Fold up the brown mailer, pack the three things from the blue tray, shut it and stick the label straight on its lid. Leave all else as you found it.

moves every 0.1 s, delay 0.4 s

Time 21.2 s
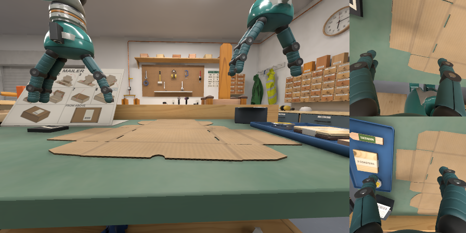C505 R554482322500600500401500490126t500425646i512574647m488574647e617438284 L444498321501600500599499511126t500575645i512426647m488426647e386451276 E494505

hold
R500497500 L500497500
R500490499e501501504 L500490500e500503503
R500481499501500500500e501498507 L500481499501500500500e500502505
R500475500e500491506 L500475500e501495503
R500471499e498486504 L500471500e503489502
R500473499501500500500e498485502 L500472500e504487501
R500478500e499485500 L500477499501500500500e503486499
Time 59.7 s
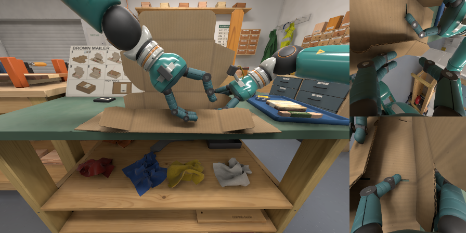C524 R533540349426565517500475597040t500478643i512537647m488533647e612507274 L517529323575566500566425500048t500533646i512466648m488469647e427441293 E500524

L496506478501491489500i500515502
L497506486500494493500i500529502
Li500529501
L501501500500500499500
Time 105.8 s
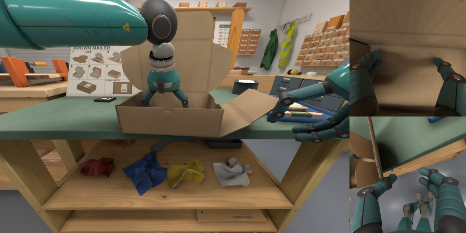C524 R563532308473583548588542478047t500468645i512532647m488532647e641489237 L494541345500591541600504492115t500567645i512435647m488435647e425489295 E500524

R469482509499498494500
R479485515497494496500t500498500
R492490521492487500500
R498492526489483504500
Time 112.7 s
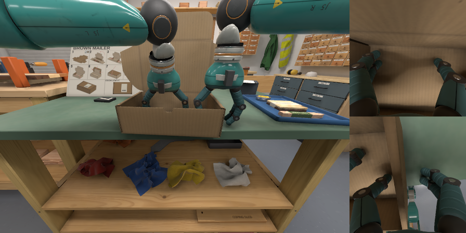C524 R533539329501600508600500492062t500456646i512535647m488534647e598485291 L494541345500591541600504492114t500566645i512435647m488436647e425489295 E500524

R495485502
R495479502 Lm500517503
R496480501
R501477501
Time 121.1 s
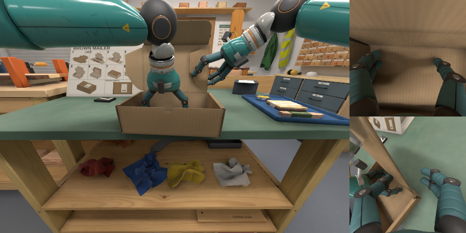C524 R527514360433563540571537560058t500460645i512535647m488535646e608501280 L494541345500591542600504492113t500566646i512435647m488435647e425489295 E500524

R504499486510494500500t500504500
R512499480509491501500
R519500479504490502500t500503499
R526501485500490502500 Lm500514503
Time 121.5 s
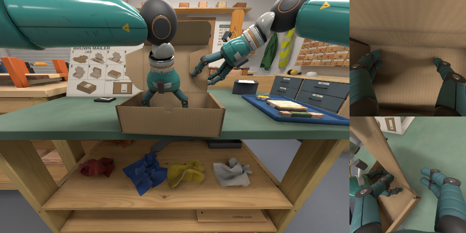C524 R526514360433562540571537561056t500462646i512535647m488535646e608501280 L494541345500591542600504492113t500566646i512435647m488436647e425489295 E500524

R530502492498492501500
R530502501497495501500t500499500 Lt500496501
R528502507498497501500t500498500
R518503508499498500500t500497500
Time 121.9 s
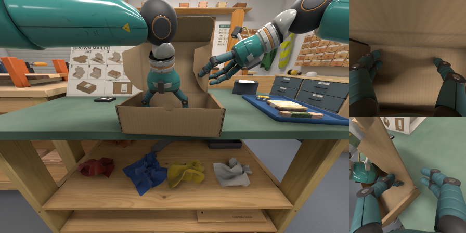C524 R530513353429557540564530570054t500464646i512535647m488535646e616503272 L494541345500591541600504492114t500566646i512435647m488436647e425489295 E500524

hold
Lm500513503
hold
hold
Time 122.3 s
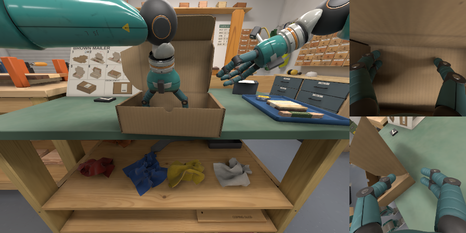C524 R542513350424557532556533576053t500466645i512535647m488535646e620502268 L494541345500591541600504492114t500566646i512435647m488436647e425489295 E500524

hold
Lt500497501
R500502503
hold
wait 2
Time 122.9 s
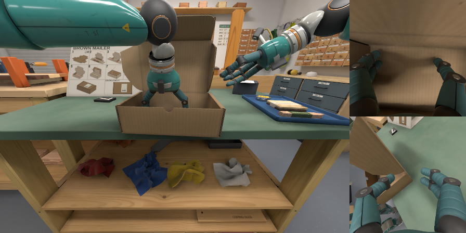C524 R545514351424557530555534576055t500463645i512535647m488535646e620502268 L494541345500591541600504492113t500566646i512435647m488436647e425489295 E500524

R507496483496502499500t500493500i500507500m500507500 L501502499500501500500t500492500i500506500m500511501
R514490465493505498500t500485500i500516500m500516500 L503490497501501500500t500488500i500511500m500513500
R513487456491507496500t500477500i500523500m500523500 L503473493502502499500i500511500
R505489454490509495500t500479501i500523500m500523500 L500459488502502498500t500493500i500511500m500509499
R491493458489515491500t500486500i500517499m500516499 L491452482500502496500t500495500i500511500m500511500
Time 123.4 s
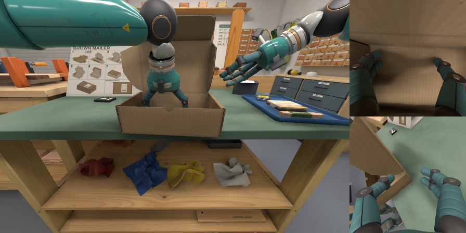C524 R545514351424557530555533576055t500463645i512535647m488535646e619502269 L494541345500591541600504492114t500566646i512435647m488436647e425489295 E500524

R478498465487521487500t500490500m500509500e504473505 L483452479497503495500t500496500i500511500m500512500
R470501473488524486500e487481527 L472464483495506493500t500494500i500512500m500512500
R467504478489525485500i500501500 L463478488494509490500t500492500i500511500m500505500
R464505485491525484500t500500499 L453490494492514487500t500491500i500505500m500505500
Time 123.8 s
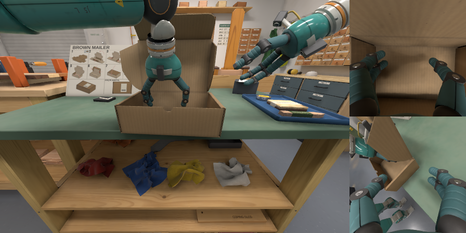C524 R549509334430565531565539565096t500443646i512556647m488556647e631494257 L495530342502590543599503490090t500555646i512446647m488449647e423483295 E500524

R459506493494524484500t500501500 L445497500492518484500t500491500i500505500
R452509505498522483500 L442501511494520481500t500491500
R446512518502519482500e415481557 L445501522498520480500t500496499i500507499m500506499
R450516527503514485500e425472540 L451503531502519481500t500486498i500514498m500513498
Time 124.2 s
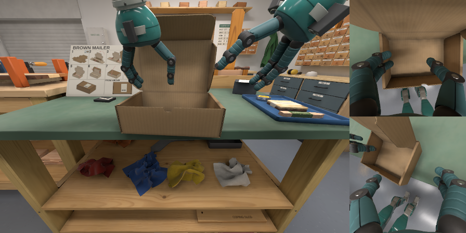C524 R539509321457582538589531534114t500433646i512565646m488565647e627485266 L485514334515591538598491482071t500548646i512460647m488462647e407477290 E500524

R462520529502509489500e443483523 L458505536505518482500t500496499i500503499m500503499
R473524528501506493500e458500512 L466505539507518484500t500500501i500496500m500496500
R485529526499503497500 L478505541511517487500t500505501i500492501m500492501
R496532525 L489503542515515490500
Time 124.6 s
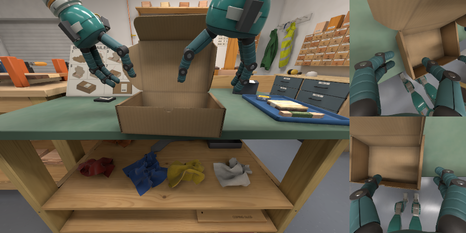C524 R520513323492589545600508502114t500434646i512565646m488565647e597480292 L462512338547585523584465458057t500539646i512465647m488465647e385481272 E500524

R502535524498500502500 L495503541517514491500
R502531519498499502500 L506501539517512493500
R502528515497499501500 L516502537516511495500
R503523510497500501500 L526503523511508498500
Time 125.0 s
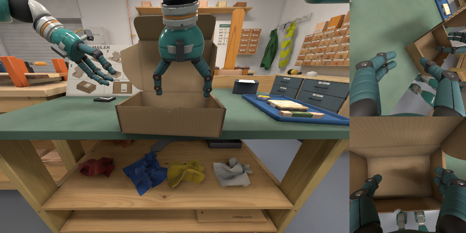C524 R508520333507588547600496492114t500434646i512565646m488565647e577477299 L448513352568571516563453438050t500534645i512468646m488468646e388488274 E500524

R503520507497500501500 L532503505504505499500
R502515504498500500500 L523502497
R501513502498500500500m500499500 L510502497499500500500
R502514502
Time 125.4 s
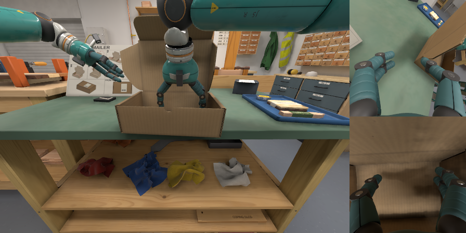C524 R508535343506590543600496492114t500434646i512565646m488565647e576484298 L449514371580557516541466415055t500537646i512464646m488464646e405487287 E500524

hold
Rm500496501
hold
R503514501t500499500m500495502
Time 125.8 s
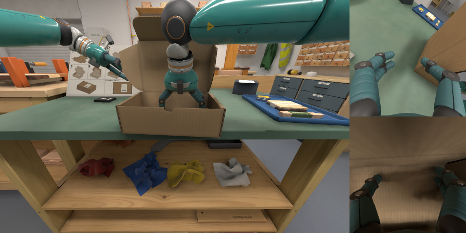C524 R508540346506591541600497492114t500435646i512565646m488567646e575486298 L458514372582556515537469413055t500537646i512464646m488464646e410488290 E500524

Rm500494502
L500499503
Rt500499500m500493502 L499498503
Rm500493503
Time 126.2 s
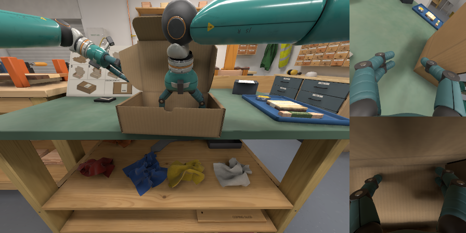C524 R508540346505591541600497493114t500435646i512565646m488568645e575486298 L458515372582556514537468413055t500537646i512464646m488464646e410488290 E500524

Rt500499500m500493503
Rm500492503
Rm500492503
L500500500501500500500
Rm500491503 L499500492503499500500
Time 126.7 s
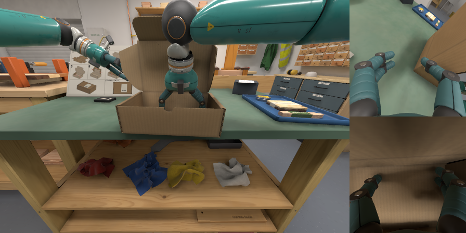C524 R508540346506591541600497492115t500434645i512565646m488567645e575486298 L458514372581556514537468413055t500537646i512464646m488464646e410488290 E500524

L499500482504498500500
Rm500491503 L501500469504497500500
Rm500490503 L507500463503497499500
L519500466503497499500
L530500475503497500500
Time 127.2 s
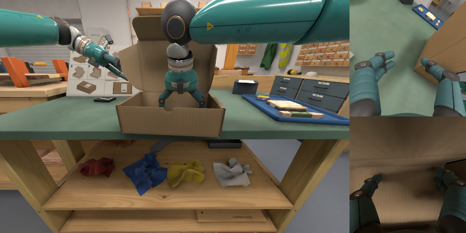C524 R508540346506591540600497492115t500434645i512565646m488566646e575486298 L458514371581556516538470412055t500537646i512464646m488464646e406490288 E500524

Rm500489503 L538500488502497500500t500504500
Rt500500501 L540500502502496499500t500507501
L536500517502496499500t500507501
Rm500489503 L527501525498494500500t500505501
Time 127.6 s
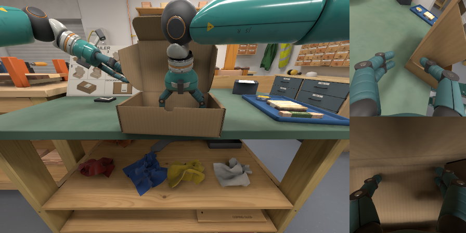C524 R509540346506591541600496492115t500434645i512565646m488566646e576486298 L462513357581554523542475413052t500533645i512464646m488464646e392497275 E500524

Rm500489503 L514501523489489503500
L504502517484486504500
Rm500488503 L499501510490491503500
L499502505496497501500t500499500
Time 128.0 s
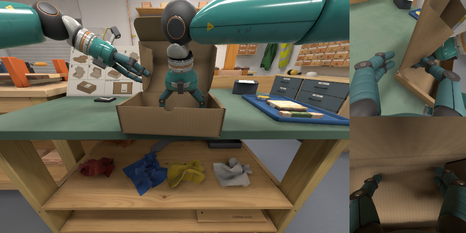C524 R509540346506591541600496492115t500434645i512565646m488566646e575486298 L476513356580553529547477414056t500537645i512464646m488464646e394499276 E500524

Rt500501500 Lt500498500
Rm500488503 L499501500502500499500t500497500
L496499491507503498500
Rm500487503 L490499483510507498500t500496499
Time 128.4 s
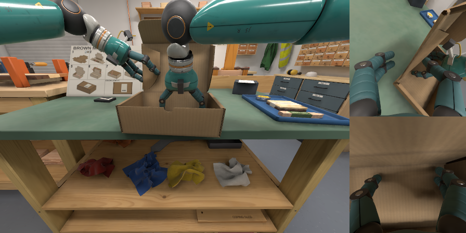C524 R509540346506591540600496492115t500433646i512565646m488566646e575486298 L480514362573561531559467427059t500540646i512464646m488464646e399494282 E500524

L481500482508510498500
Rt500502501 L474501486503511498500t500496499
L470502494498510499500
L470503502496507500500t500498500
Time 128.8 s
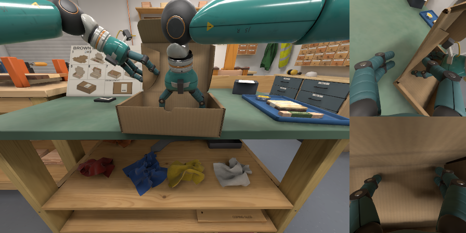C524 R509540346507591540600496492115t500433645i512565646m488566646e575486298 L479513360574559532558469425058t500540646i512464646m488464646e397495280 E500524

Rm500486503 L473503509497505500500t500500501
L478502513t500501500
Rt500503501 L488502509499501500500
Lt500501500
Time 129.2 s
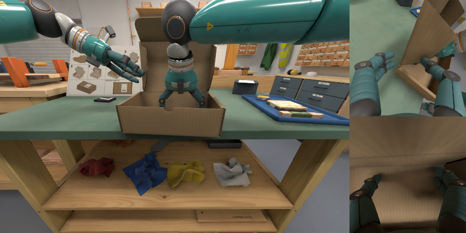C524 R509540346507591540600496492115t500433645i512565646m488566646e575486298 L469513354580555525546472415055t500536645i512464646m488464646e391497274 E500524

hold
hold
Rm500485503
hold
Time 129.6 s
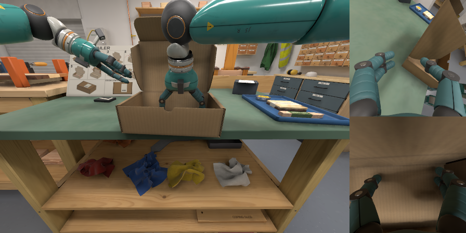C524 R509540346507591540600496492115t500433645i512565646m488566646e575486298 L460513356581556520542470414055t500536645i512464646m488464646e392496275 E500524

Rt500504501 L500502502
L500503502
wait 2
Rm500484503
R501514501t500503501i500502500m500486503 Lt500502500i500498500m500498500
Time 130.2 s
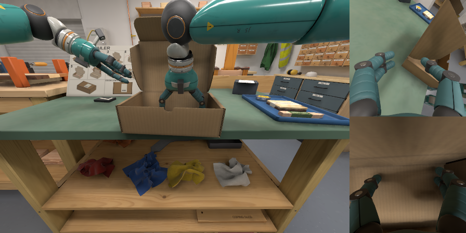C524 R509540346507591540600496492115t500433645i512565646m488566646e575486298 L460513357581556520542470414055t500537645i512464646m488464646e392496276 E500524

R500506499501500500500t500496502i500508500m500494505 L489502496503503499500t500510500i500490500m500490500
R497494496503499500500t500495502i500508500m500496505 L474504489508507498500t500519500i500482500m500482500
R495478489503499501500t500495501i500507500m500498504 L470509483512511496500t500524500i500475500m500475500
R495462482503500501500t500495499m500503501 L478514479514515493500t500528500i500473500m500473500
R499456473502500501500m500509497 L491521477515520489500t500525498i500475498m500476498
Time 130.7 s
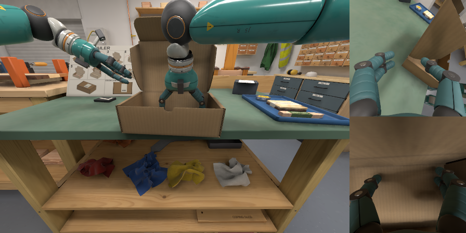C524 R509540346507591540600496492115t500433645i512566646m488565647e575486298 L460514356581556520541470414057t500537645i512464647m488463646e392496275 E500524

R504455468m500510496 L502528478515523485500t500528491i500472491m500472491
R511465471498499502500 L508526482512520487500t500524487i500471485m500471485
R517480479497499503500 L509519488507513491500t500525482i500473483m500472483e520521505
R521489483496499503500 L510514490505510494500e528527505
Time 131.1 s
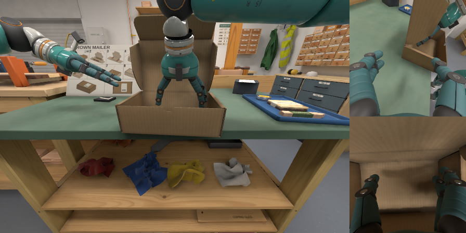C524 R507531341506590544600497493124t500428647i512574646m488564651e576481298 L450517349586548515527483405104t500561646i512440647m488440647e387501268 E500524

R524492484495499503500 L511516491504508496500t500511490e539535504
R536492481493497504500 L516516491502504498500t500504496e532530499
R547493478490496506500 L523515492i500497498e519521494
R549494478490496507500 L528511495
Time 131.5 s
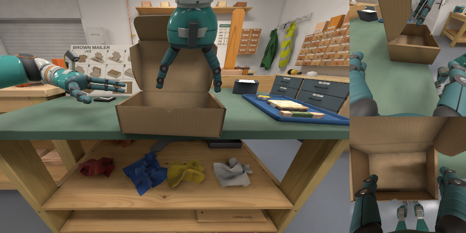C524 R511516329503590544600500494126t500425646i512574646m488573647e583475297 L452526341595531497498498400126t500592635i512407635m488407635e394511268 E500524

R542496481491496507500 L531509497499500500500
R525498489494498504500 L529508498
L524507499
L513504500
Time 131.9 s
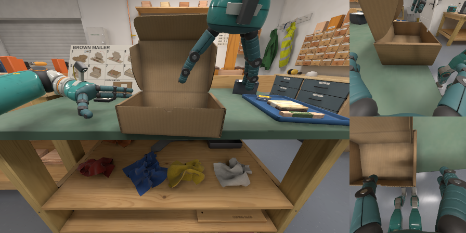C524 R528512320494594533600507498126t500425646i512574646m488574647e601474290 L461532337596527492491502400126t500602625i512399629m488398629e406523268 E500524

hold
L501501500
hold
hold
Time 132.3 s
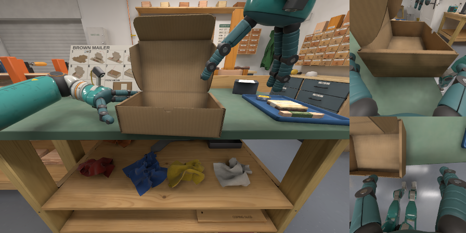C524 R537511316488596526599512500126t500425646i512574646m488574647e614473281 L472535336596527491490501400126t500602625i512397628m488398629e411527268 E500524

hold
R500500499 L499500499
L499500498
hold
R500500500
L500500500
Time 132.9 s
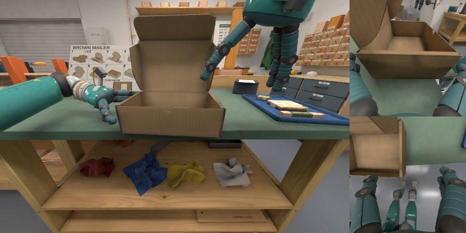C524 R537511316488596526599512500126t500425646i512574646m488574647e614473282 L473535336596527491491501400126t500602625i512397628m488398629e412527268 E500524

hold
R509500501499494499500 Lt500491508i500510506m500510506
R524499503498485497500 Lt500488511i500514509m500513509
R538499505498476496500 Lt500488510i500513508m500513508
R547498506498471495500 Lt500486511i500512508m500511508
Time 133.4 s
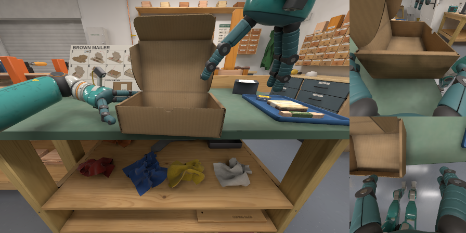C524 R537511315488596526599512500126t500425646i512574646m488574647e614473281 L473535336596527491491501400126t500602625i512397628m488398629e411528267 E500524

R552498506497467493500 Lt500497502i500497498m500510507
R555498507497464492500 Lt500495502i500502501m500502501
R557498508497463493500 Lt500492503i500507503m500506502
R558498508497463493500 Lt500487507i500511506m500509504
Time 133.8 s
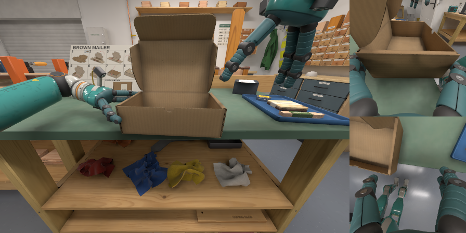C524 R549510317487597520597508525126t500425646i512574646m488574647e620472276 L473535336596527491491501400126t500592635i512409636m488410637e411528267 E500524

R556498507497464492500 L501500502500499500500t500486507i500510505m500511505
R553498506497465492500 L502500507500497500500
R548498506498468493500 L503500511500495500500
R543499505498472494500 L503500512500494500500
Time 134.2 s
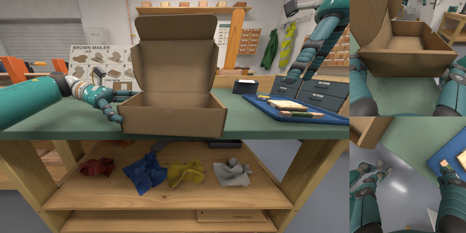C524 R573509320490599510572501569126t500425646i512574646m488574647e630468264 L473535336596527491491501400126t500589636i512410636m488412638e411528267 E500524

R530499504498479496500 L502500509500496500500
R514500502 L501500505500498500500
hold
R499500500501500499500
